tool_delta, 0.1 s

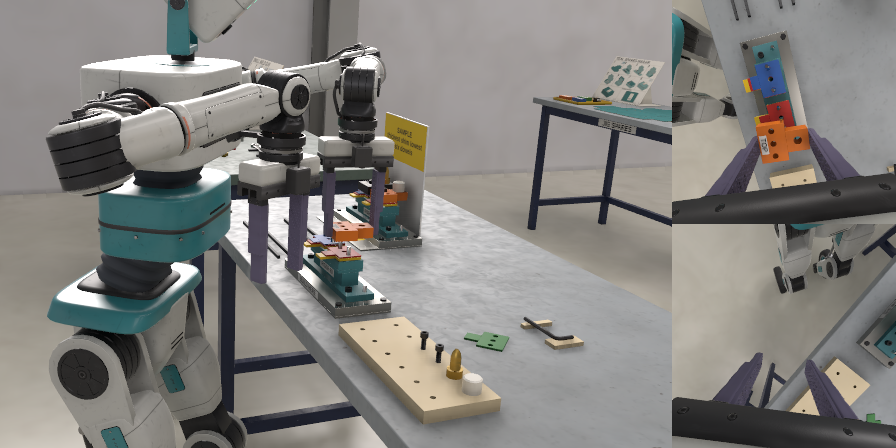R -69 394 1111, 0 100 0, 61 0 79, 70. L 48 405 1375, 0 100 0, 96 0 29, 76. Base. Camera 546, 1 28 96, 100 -5 0

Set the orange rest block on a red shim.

R500499499500500500500 L500499498500500500490 B500500538
